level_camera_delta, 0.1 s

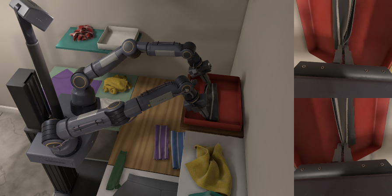R 264 988 894, 54 84 -2, 82 -53 -18, 4. L 310 981 1123, 53 84 -12, -82 54 19, 4. Base. Camera 2154, -1 70 72, 100 2 0

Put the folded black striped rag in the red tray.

R497502501500500501502 L494502502500500501501 B500500500
